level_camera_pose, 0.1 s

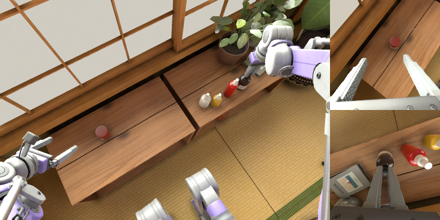R 353 807 442, 0 100 0, -99 0 -15, 11. L -334 705 127, 16 85 51, 95 0 -31, 80. Camera 1226, 0 94 33, 100 0 0
R588702361500600500401500485011 L417676282516585551595500469080

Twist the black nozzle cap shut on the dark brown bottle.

R588703361500600500405500532000 L417676282516585550595500469080
